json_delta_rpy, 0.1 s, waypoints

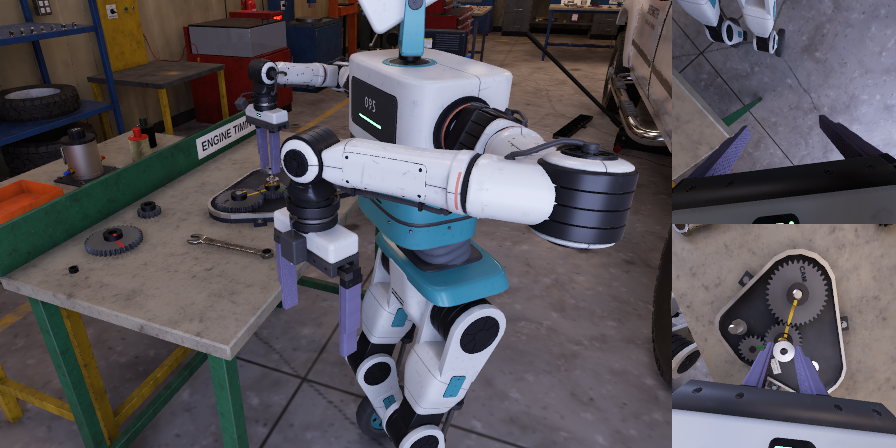R 258 -425 99, 0 0 -100, 41 -91 0, 38. L 363 298 137, 0 1 -100, -33 94 0, 128. Base. Camera 533 839 605, -31 -83 -47, -94 35 -1

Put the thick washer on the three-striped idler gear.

{"right": {"position": {"x": 0.0, "y": 0.0, "z": -15.0}, "rotation": {"roll": 0.0, "pitch": -0.2, "yaw": 0.4}, "grip": 0.22}, "left": {"position": {"x": -0.4, "y": 0.1, "z": 0.1}}}
